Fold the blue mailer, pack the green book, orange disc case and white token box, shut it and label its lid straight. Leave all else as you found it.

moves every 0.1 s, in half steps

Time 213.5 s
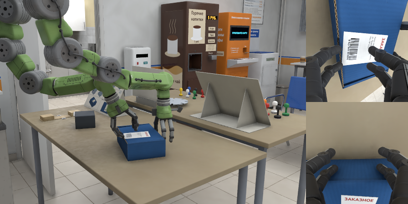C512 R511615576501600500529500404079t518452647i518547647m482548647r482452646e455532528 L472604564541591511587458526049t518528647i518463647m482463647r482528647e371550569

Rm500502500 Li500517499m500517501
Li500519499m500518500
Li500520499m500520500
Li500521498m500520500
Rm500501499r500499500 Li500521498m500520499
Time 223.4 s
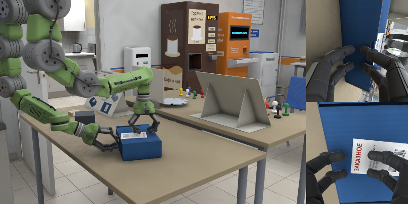C512 R489609569500600500403500477036t518474631i518526630m482525630r482475630e435543514 L457617562588543521542410510009t518513646i518488647m482487647r482513646e340557580

R496514498
hold
hold
R500498500
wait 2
R498500499
hold
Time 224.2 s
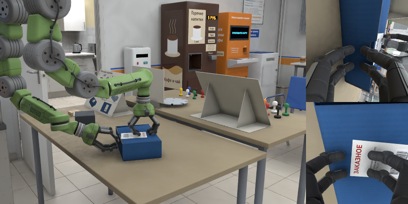C512 R489610569500600500403500477036t518474631i518526630m482525630r482475630e435544514 L457617562588543521542410510009t518513646i518488647m482487647r482513646e340557580

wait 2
R498500499
Rt500504500i500497500m500497500r500502500
Rt500506500i500495500m500495500r500505500
hold
Rt500503500i500495500m500495500r500505500
Rt500502500i500495500m500495500r500505500
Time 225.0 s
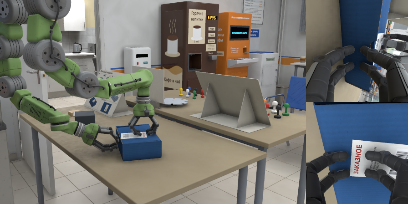C512 R488611569500600500403500477025t518479631i518521630m482521630r482479630e435544514 L457617562588543521542410510009t518513646i518488647m482487647r482513646e340557580

Rt500502500i500495500m500495500
Rt500503500i500495500m500495500r500505500
Rt500503500i500495500m500495500r500505500
Rt500504500i500495500m500495500
Rt500504500i500495500m500495500r500505500
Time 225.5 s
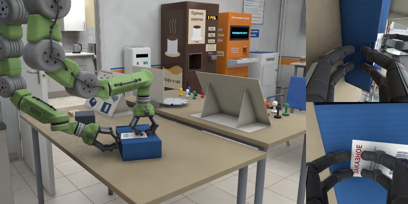C512 R488611569500600500403500477014t518484631i518513630m482513630r482486630e435544514 L457617562588543521542410510009t518513646i518488647m482487647r482513646e340557580

Rt500504500i500495500m500495500r500505500
Rt500501500i500495500m500495500
Rt500499499i500495500m500495500r500505500
Ri500495500m500495500r500505500
Rt500499500r500505500
